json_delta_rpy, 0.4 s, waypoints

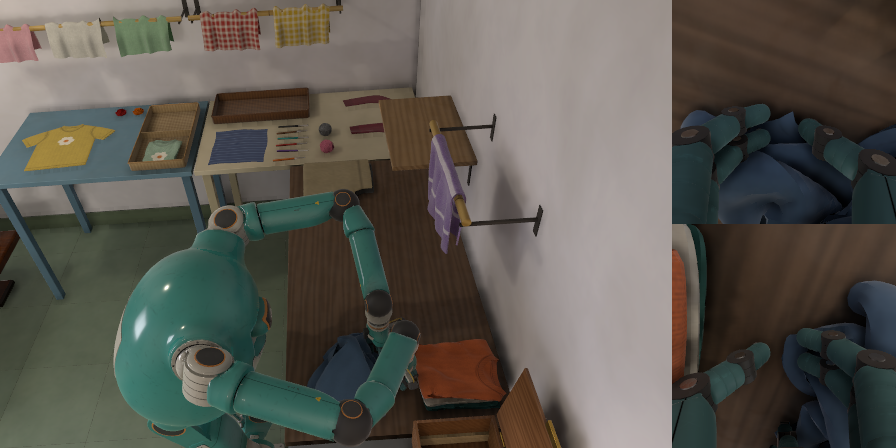R 509 -102 805, -7 -2 -100, -93 -37 7, 22, tips 0 -20 145, 12 18 146, -12 19 147. L 467 20 799, -1 3 -100, 25 -97 -3, 23, tips 0 21 145, 12 -19 146, -12 -19 146. Base. Camera 376 -932 2170, 0 74 -67, 100 -4 -5

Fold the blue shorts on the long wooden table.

{"right": {"position": {"x": -8.6, "y": -3.9, "z": -2.8}, "rotation": {"roll": 0.0, "pitch": -0.1, "yaw": 0.0}, "grip": 0.18, "thumb": {"thumb_x": 0.0, "thumb_y": -0.2, "thumb_z": 0.0}, "index": {"index_x": 0.0, "index_y": 0.4, "index_z": 0.1}, "middle": {"middle_x": 0.0, "middle_y": 2.4, "middle_z": 0.3}}, "left": {"position": {"x": 0.1, "y": -0.5, "z": -0.7}, "rotation": {"roll": -0.1, "pitch": 0.2, "yaw": 0.3}, "grip": 0.17, "thumb": {"thumb_x": 0.0, "thumb_y": 0.1, "thumb_z": 0.0}, "index": {"index_x": 0.0, "index_y": 0.4, "index_z": -0.2}, "middle": {"middle_x": 0.0, "middle_y": 0.8, "middle_z": 0.0}}, "base": {"forward": 0.0, "left": -0.1, "turn_left": 0.0}}
